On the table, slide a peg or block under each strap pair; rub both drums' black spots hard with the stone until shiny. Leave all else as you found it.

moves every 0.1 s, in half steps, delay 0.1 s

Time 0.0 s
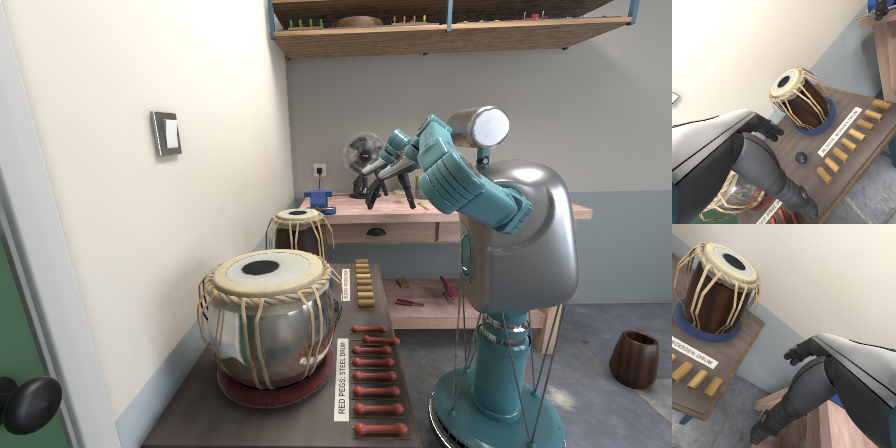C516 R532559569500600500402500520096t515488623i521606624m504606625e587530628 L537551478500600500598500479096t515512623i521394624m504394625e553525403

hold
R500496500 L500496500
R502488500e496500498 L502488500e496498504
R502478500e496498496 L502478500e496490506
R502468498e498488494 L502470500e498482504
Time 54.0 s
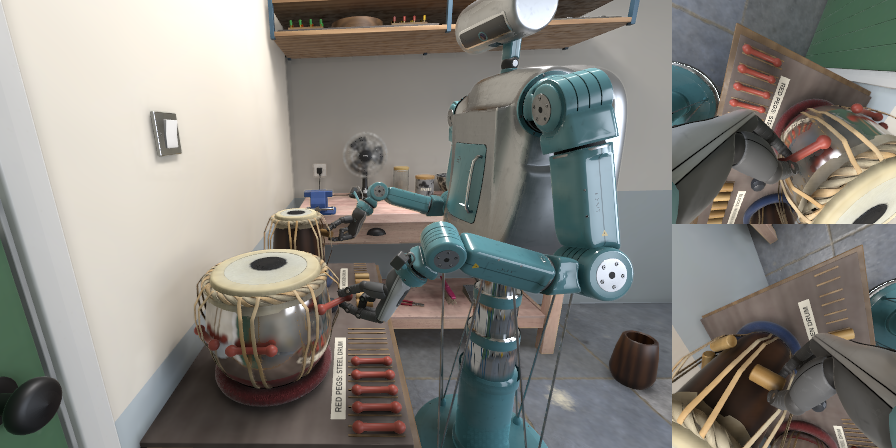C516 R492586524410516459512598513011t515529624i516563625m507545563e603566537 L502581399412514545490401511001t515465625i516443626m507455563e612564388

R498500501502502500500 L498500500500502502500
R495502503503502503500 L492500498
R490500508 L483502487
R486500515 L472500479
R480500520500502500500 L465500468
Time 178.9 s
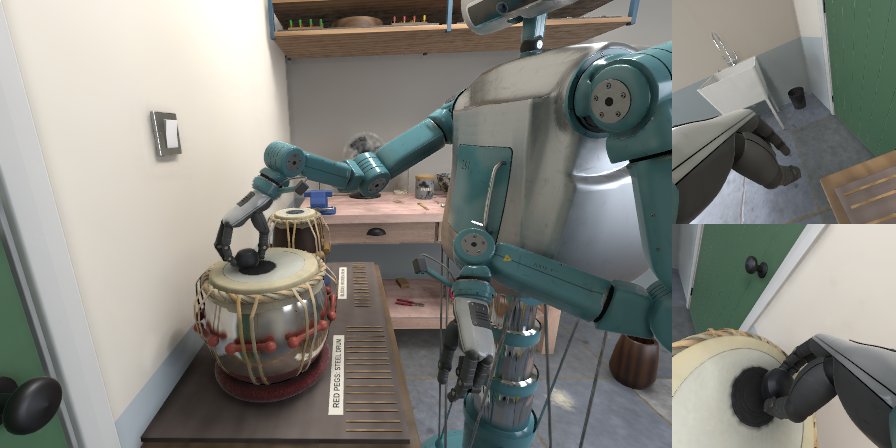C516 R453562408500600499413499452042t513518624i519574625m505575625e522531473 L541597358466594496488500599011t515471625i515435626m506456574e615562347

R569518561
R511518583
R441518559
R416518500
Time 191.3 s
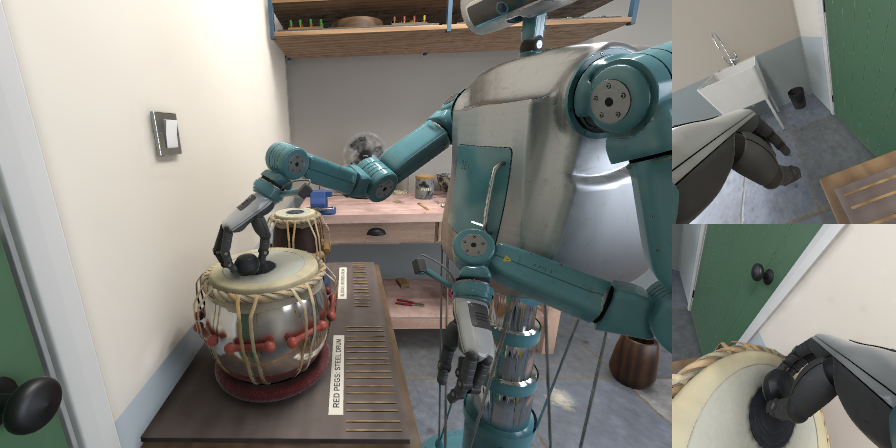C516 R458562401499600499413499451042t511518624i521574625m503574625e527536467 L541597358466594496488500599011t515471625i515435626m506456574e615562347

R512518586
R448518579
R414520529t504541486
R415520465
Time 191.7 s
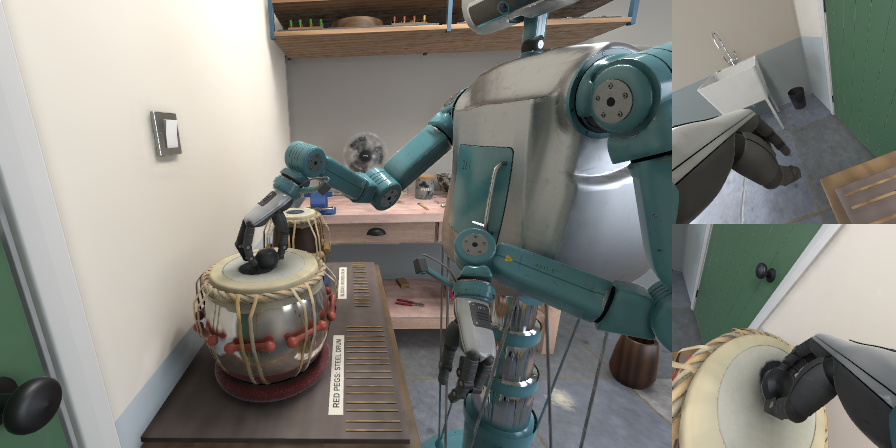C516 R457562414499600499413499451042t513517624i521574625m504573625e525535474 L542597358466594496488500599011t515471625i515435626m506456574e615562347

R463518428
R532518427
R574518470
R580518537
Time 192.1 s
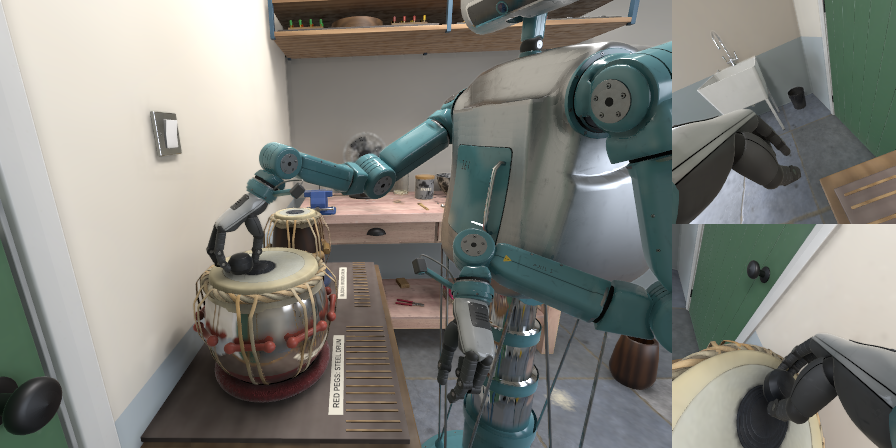C516 R454562402499600499413499451041t508518623i521573625m503575625e525533465 L541597358466594496488500599011t515471625i515435626m506456574e615562347

R537518583
R471518592
R425520550
R411520487
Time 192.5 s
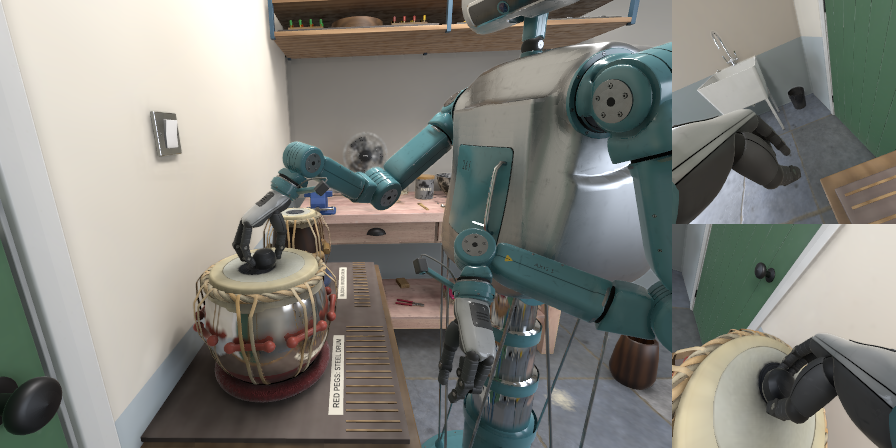C516 R456562414499600499413499451042t511517624i521573625m504574625e525536474 L542597358466594496488500599011t515471625i515435626m506456574e615562347

R434520455
R467520468t509542486
hold
hold
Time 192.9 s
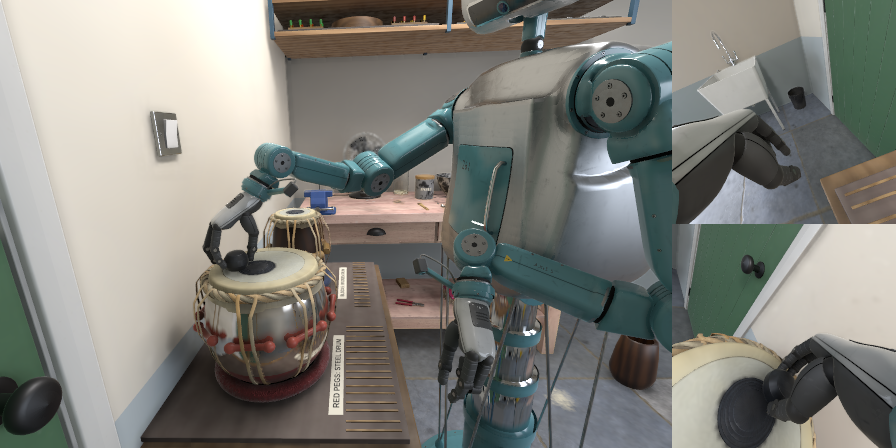C516 R446562408500600499413500451042t509517624i521573625m504574625e521527466 L542597358466594496488500599011t515471625i515435626m506456574e615562347

hold
R506520496
R536520473
R572520457
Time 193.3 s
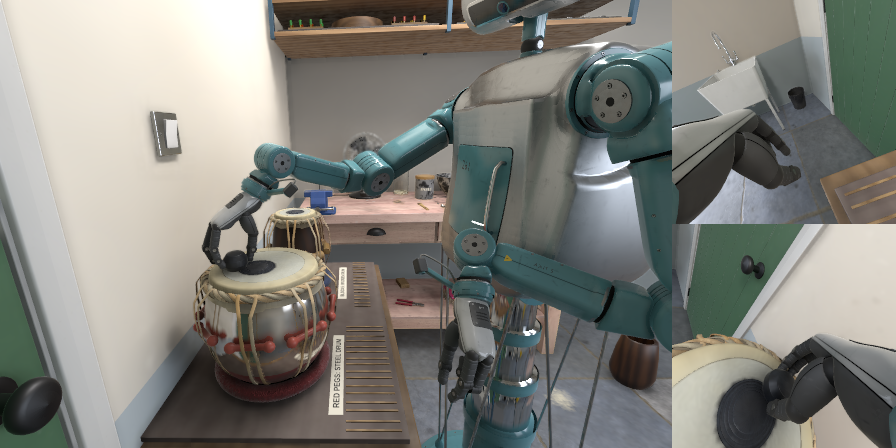C516 R446562408499600499412499452042t509517624i521573625m504574625e522529466 L542597358466594496488500599011t515471625i515435626m506456574e615562347

R589518496
R577518555
R516520592
R455520588
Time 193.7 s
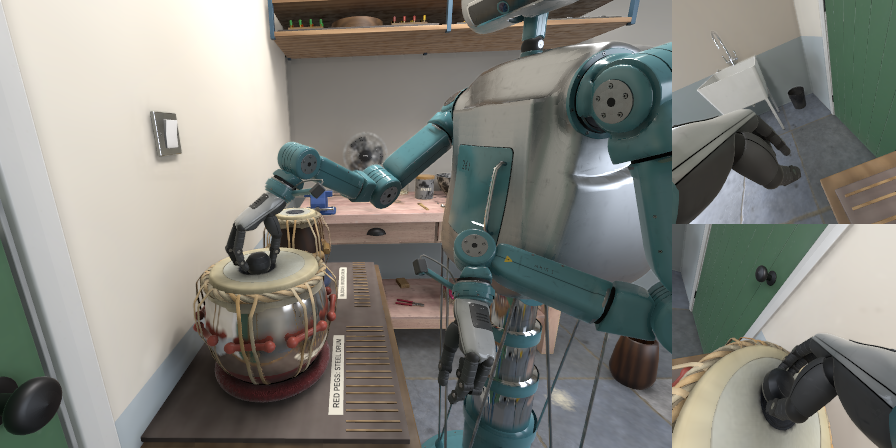C516 R460562407499600499413498451042t511518624i521574625m504574625e528538471 L542597357466594496488500599011t515471625i515435626m506456574e615562347

R421520532
R427520467
R482520429
R543518427
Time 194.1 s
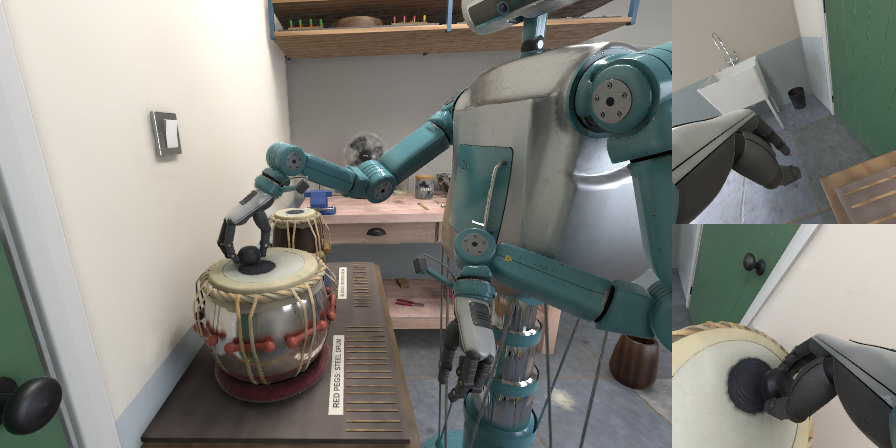C516 R448562412500600499413499452042t512517624i521573625m504573625e523531468 L542597358466594496488500599011t515471625i515435626m506456574e615562347

R585518475
R590518534
R541518582
R480520591
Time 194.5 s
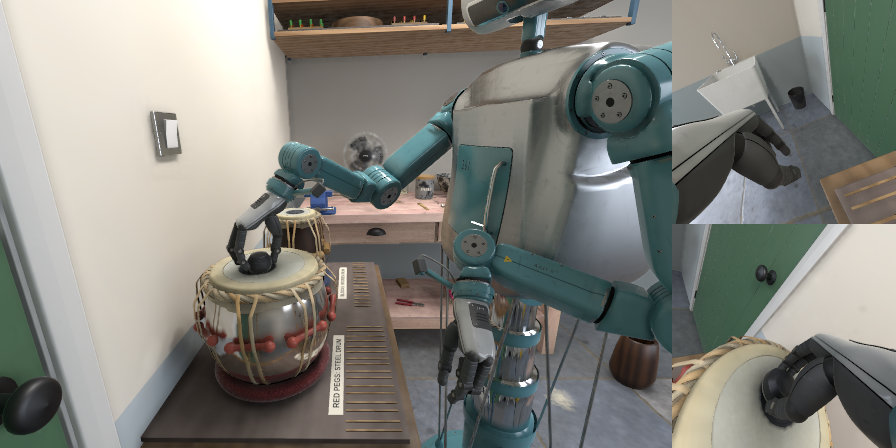C516 R461562408499600499413498451042t512518624i521574625m503574625e528539471 L542597358466594496488500599011t515471625i515435626m506456574e615562347

R431520546
R418520485
R461520434
R520518415
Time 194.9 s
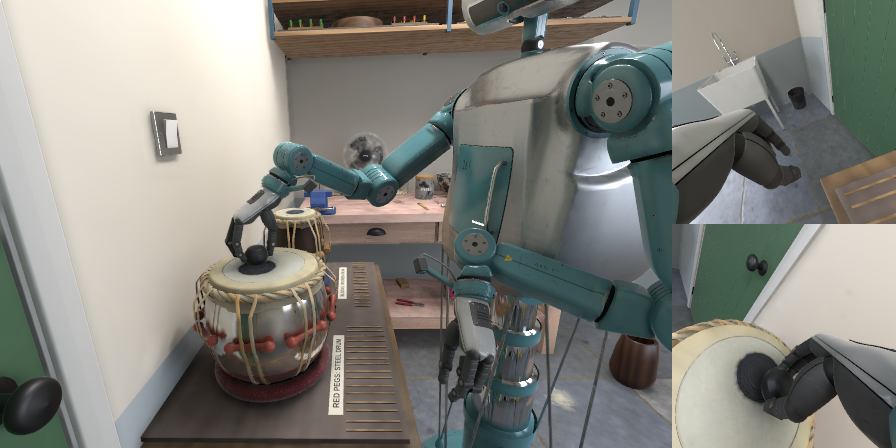C516 R451562414500600499413499452042t513517624i521574625m504573625e524533470 L542597358466594496488500599011t515471625i515435626m506456574e615562347

R573518449
R595518504
R557518563
R500520590
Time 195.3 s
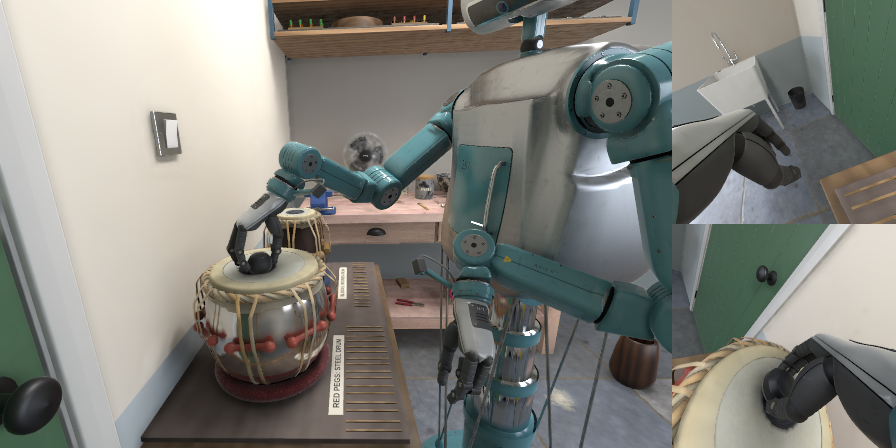C516 R464562407499600499413498451042t512518624i521574625m503574625e530541473 L542597358466594496488500599011t515471625i515435626m506456574e615562347

R440520556t505541486m501485495
R413520498
R443520442t505542485
R501518415
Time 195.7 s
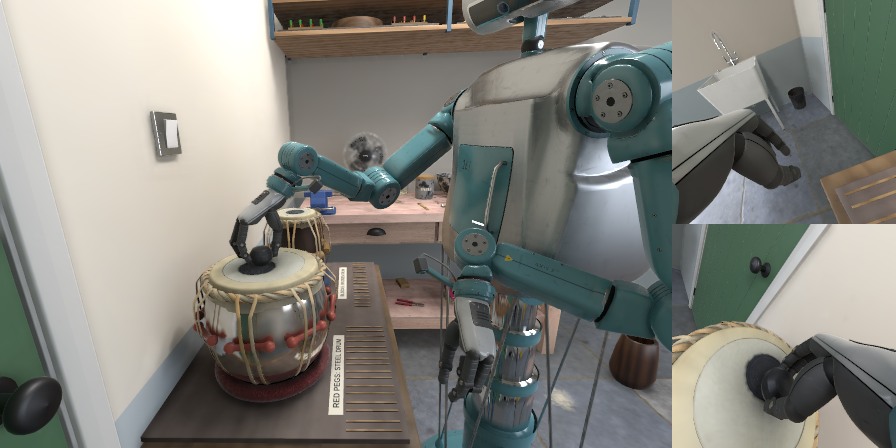C516 R453562413500600499412499452042t513517624i521573625m504573625e525534470 L542597358466594496488500599011t515471625i515435626m506456574e615562347

R563518443
R591518497
R555518558
R492518587
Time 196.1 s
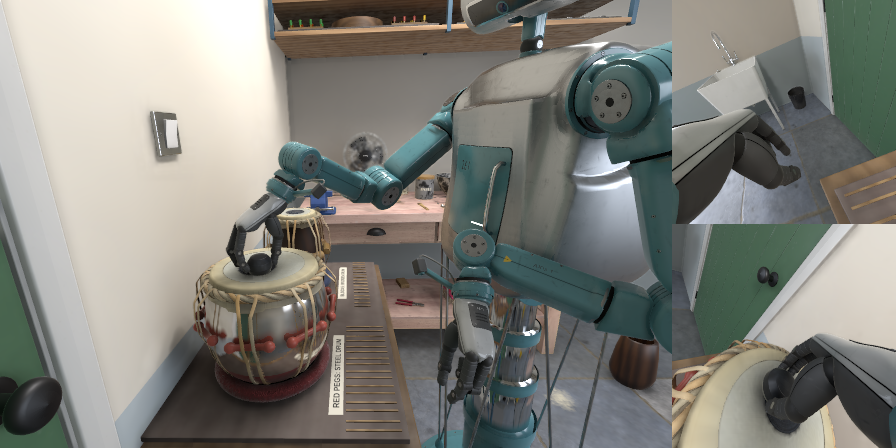C516 R464562405499600499413498451042t513518624i521574625m504574625e530541471 L542597358466594496488500599011t515471625i515435626m506456574e615562347

R434520554
R410520493
R450520436
R509518416
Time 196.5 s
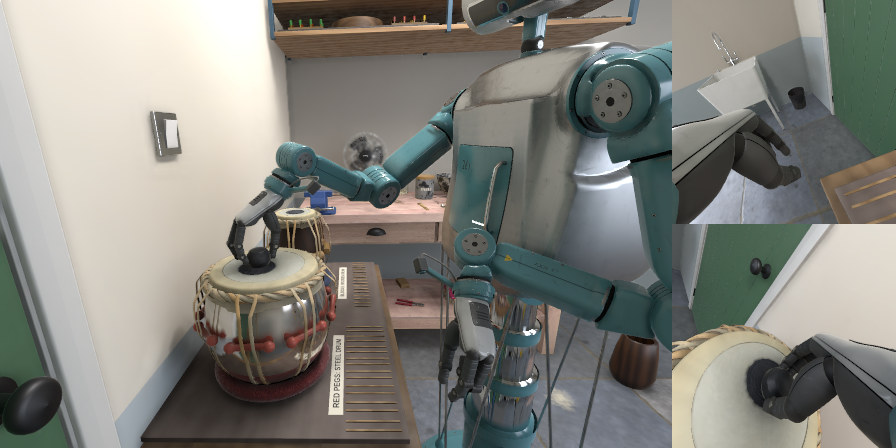C516 R454562412500600499413499451042t515517624i521574625m504573625e526536471 L542597358466594496488500599011t515471625i515435626m506456574e615562347

R563518458
R582518521
R535520571t508541486
R470520583
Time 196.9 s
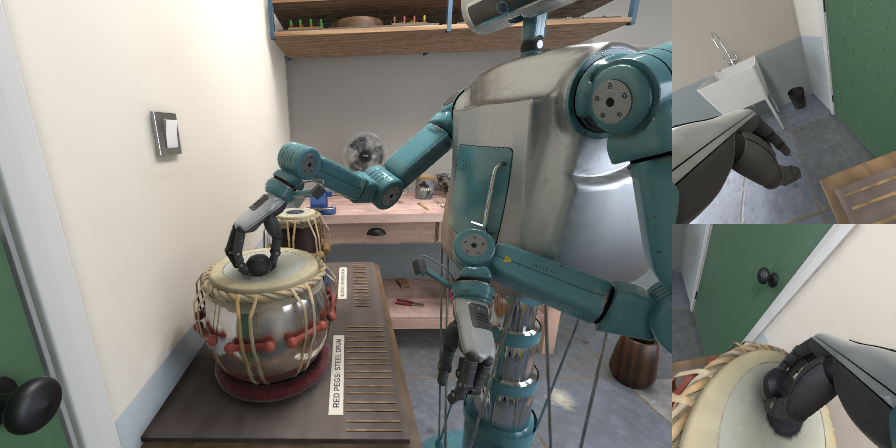C516 R463562406499600499413498451042t514518624i521574625m504574625e530540470 L542597358466594496488500599011t515471625i515435626m506456574e615562347

R421520538
R412520477
R468520432t501542485m501488496
R534520427
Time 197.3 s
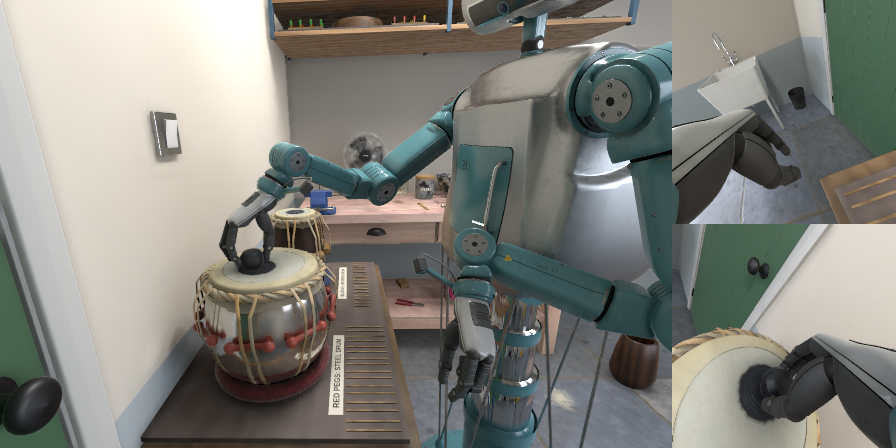C516 R450562409500600499413500452042t517517624i520574625m504572625e524531465 L542597358466594496488500599011t515471625i515435626m506456574e615562347

R573518483
R571518549
R514518587
R453518583
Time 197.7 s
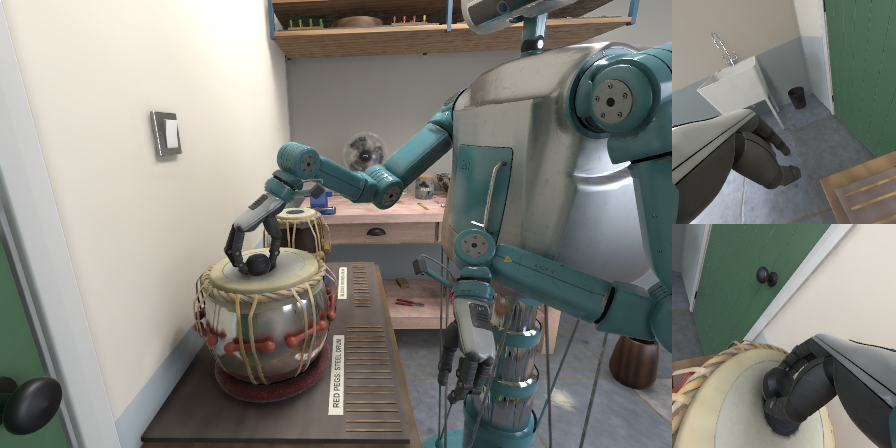C516 R460562405499600499413498451042t514518624i521575625m504574625e529538468 L542597358466594496488500599011t515471625i515435626m506456574e615562347

R417520526
R416520468
R447520458
R479520481
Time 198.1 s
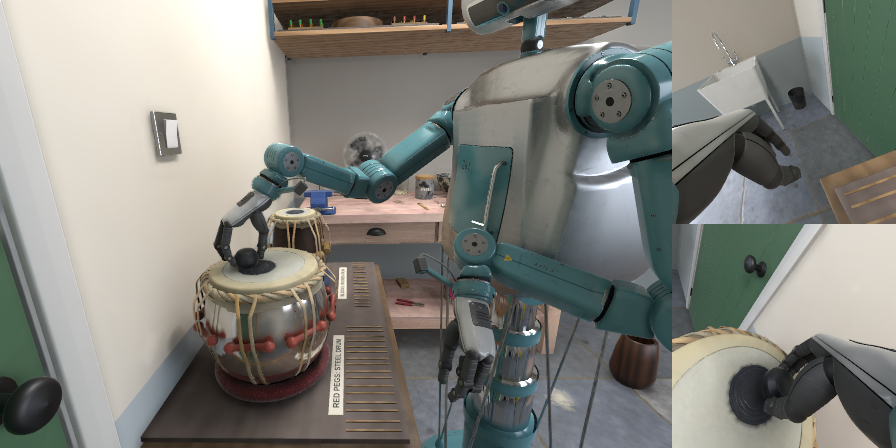C516 R447562409500600499413499451042t514517624i521574625m504574625e522528465 L542597358466594496488500599011t515471625i515435626m506456574e615562347

hold
hold
hold
R520520486
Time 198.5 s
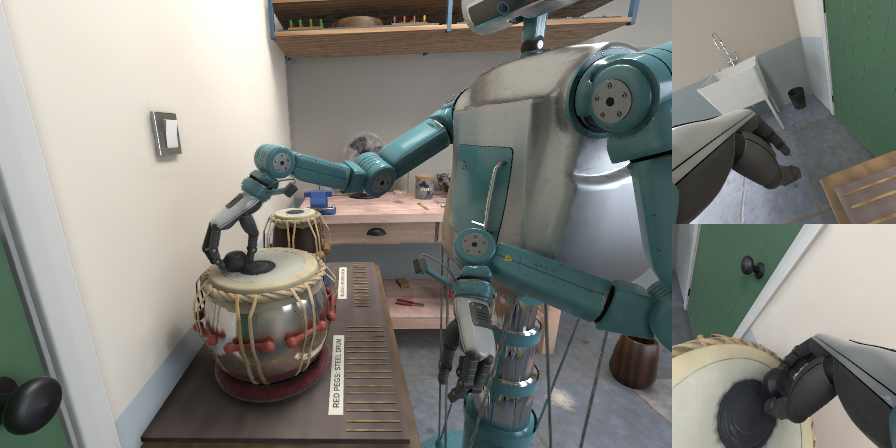C516 R446562408500600499413499451042t514517624i521574625m504574625e522528465 L542597358466594496488500599011t515471625i515435626m506456574e615562347

R556520460
R584518472
R587518529
R544520579
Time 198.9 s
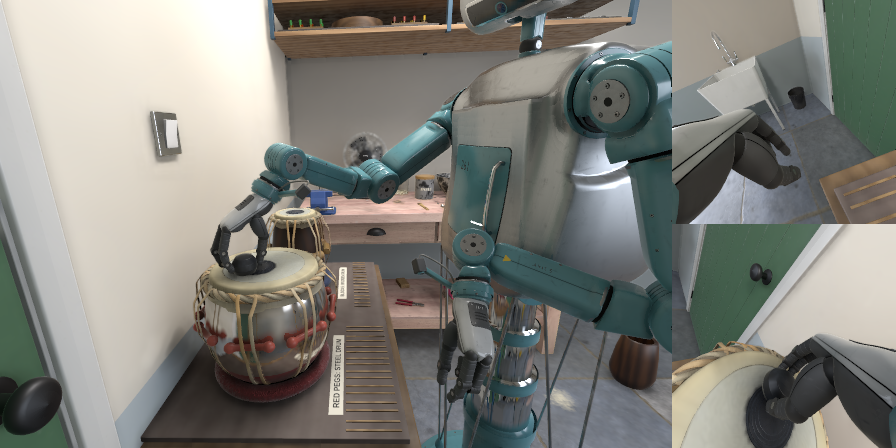C516 R454562403499600499413498451042t512518624i521574625m504574625e526534465 L541597358466594496488500599011t515471625i515435626m506456574e615562347

R477520594
R430520552
R422520481
R467520436t503541486
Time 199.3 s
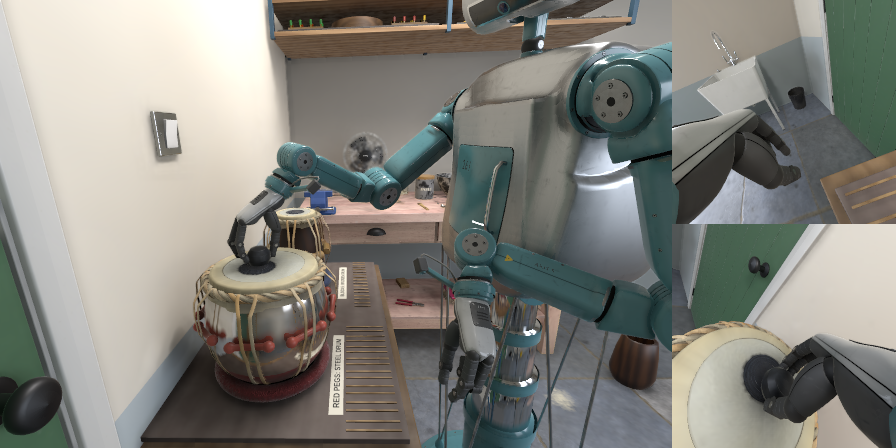C516 R452562416500600499413499451042t514517624i521574625m504574625e525534470 L542597358466594496488500599011t515471625i515435626m506456574e615562347

R537520431
R580518475
R582518542t509541486m501485495
R533518581
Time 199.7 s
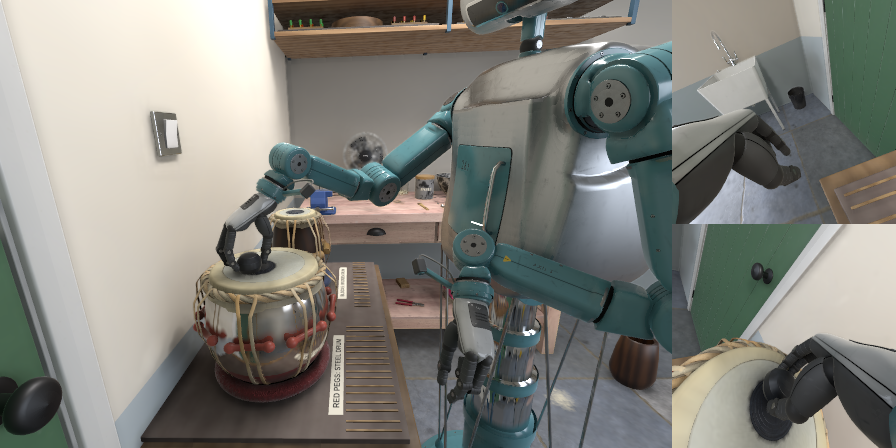C516 R459562406499600499413498451042t511518623i521574625m504575625e529540470 L541597358466594496488500599011t515471625i515435626m506456574e615562347

R461520579
R425520529
R439520459
R495520425t503541486m500487496
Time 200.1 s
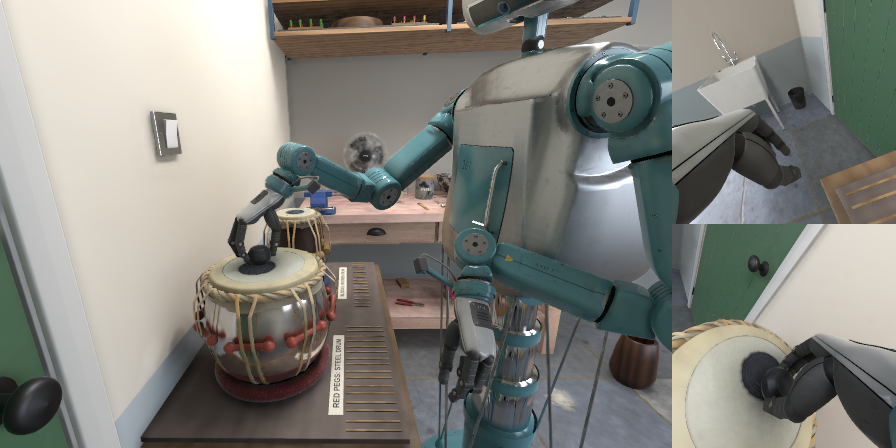C516 R454562417499600499413499451042t515517624i521574625m504573625e527537474 L542597358466594496488500599011t515471625i515435626m506456574e615562347

R559518435
R585518490
R569518559
R511518583
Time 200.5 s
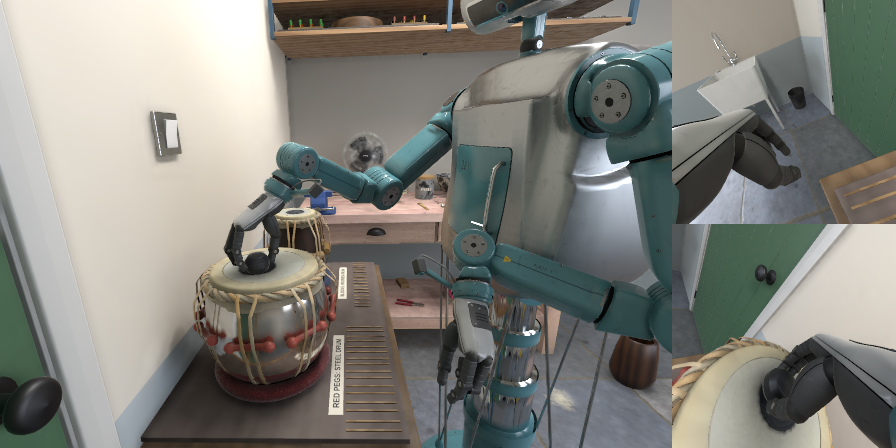C516 R462562407499600499413498451042t511518624i521574625m503574625e531542471 L542597358466594496488500599011t515471625i515435626m506456574e615562347

R441520559
R418520501
R445520438
R506520417
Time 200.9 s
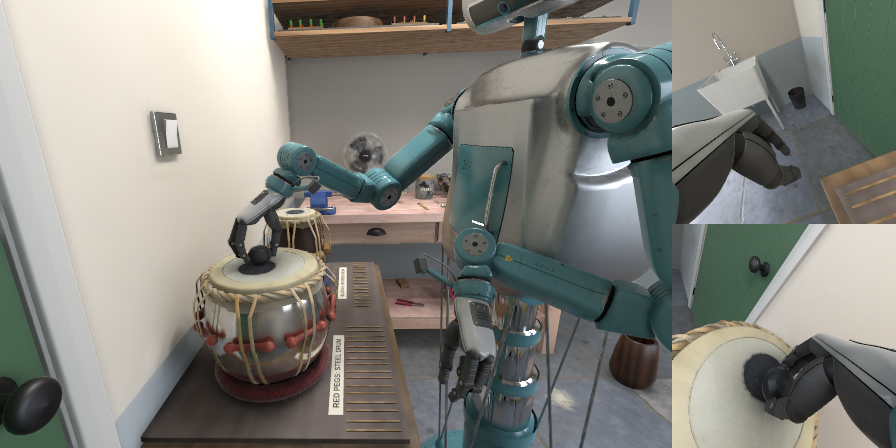C516 R453562414500600499412499452042t512517624i521574625m503574625e526535469 L542597358466594496488500599011t515471625i515435626m506456574e615562347

R571518439
R587518497
R558518561
R498518583
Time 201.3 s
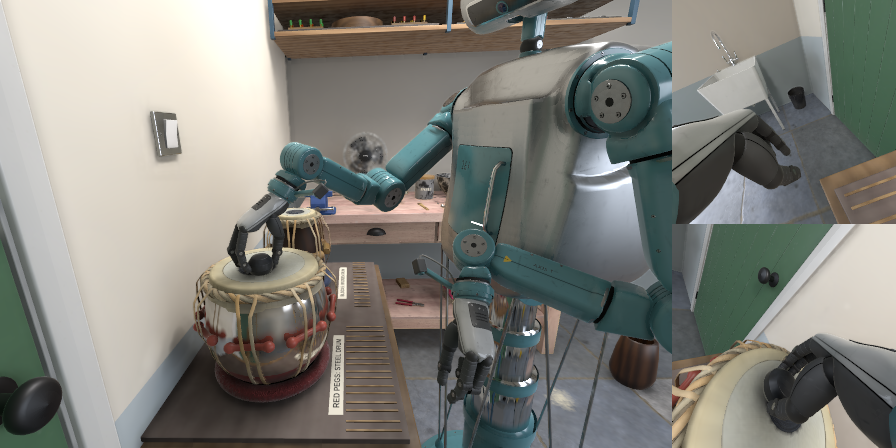C516 R462562404499600499413498452042t510518623i521574625m503574625e530540467 L541597358466594496488500599011t515471625i515435626m506456574e615562347

R434520560
R411520504
R432520442
R491520417
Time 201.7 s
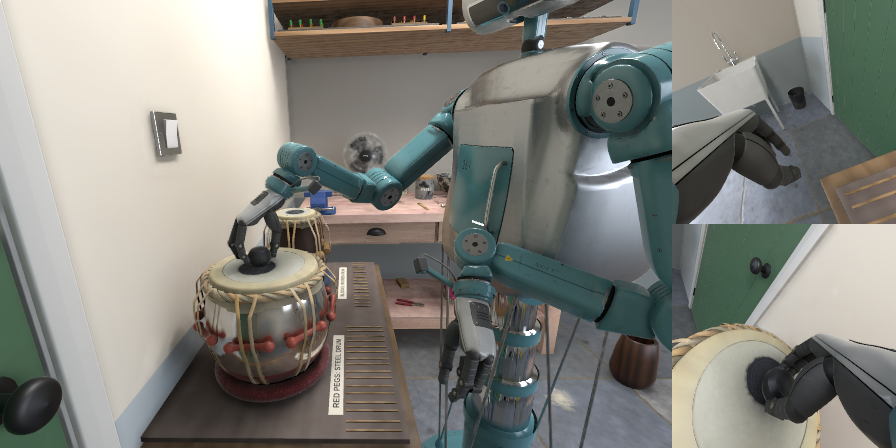C516 R453562412500600499413499452042t512517624i521573625m503573625e525534467 L542597358466594496488500599011t515471625i515435626m506456574e615562347

R556518432
R582518487
R567518554
R512518586
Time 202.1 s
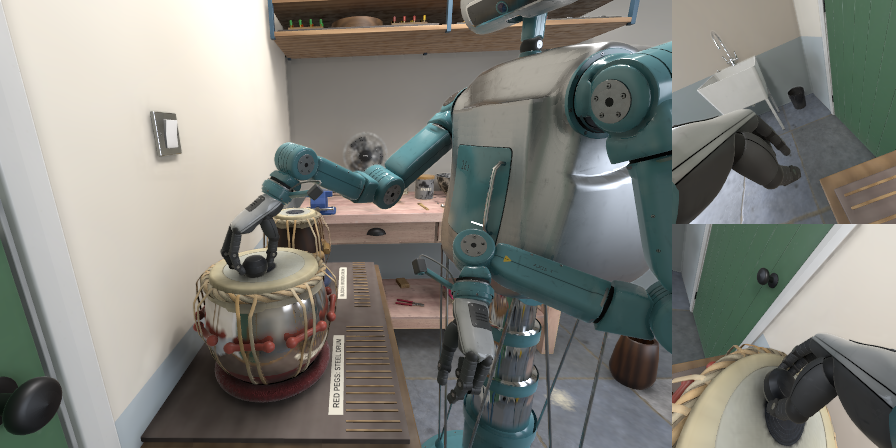C516 R462562403499600499413498451042t511518624i521574625m503574625e531540467 L542597358466594496488500599011t515471625i515435626m506456574e615562347

R446520578
R414520529
R417520466
R465520429
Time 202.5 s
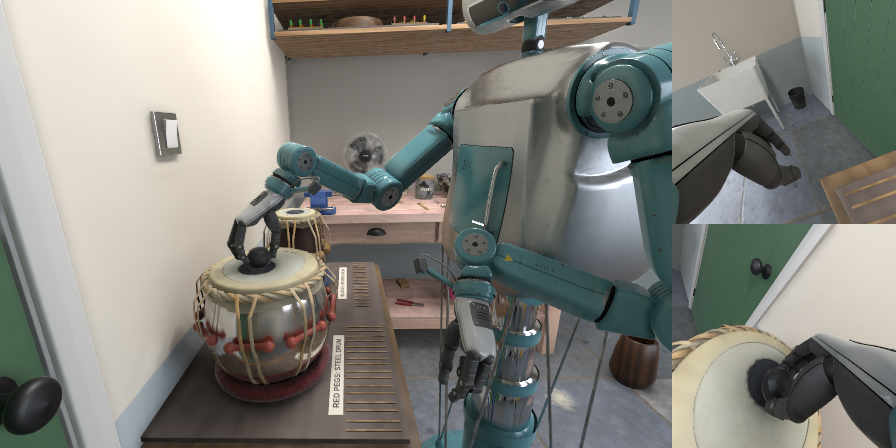C516 R453562412500600499413499451042t512517624i521573625m503573625e525533467 L542597358466594496488500599011t515471625i515435626m506456574e615562347

R532520427
R574518470
R581518535
R537518583
